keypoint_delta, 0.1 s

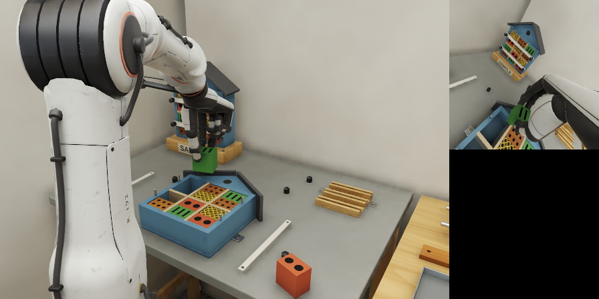R -66 397 936, 0 100 2, 34 -2 94, 35, tips 21 37 177, 34 92 178, 9 94 178, -14 61 80, -31 59 73. Base. Camera 1384, -1 39 92, 100 2 0

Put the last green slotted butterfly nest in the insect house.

R455503464500500511501502479t502517496i499491498m500493498r500500500l501499500 B500500500
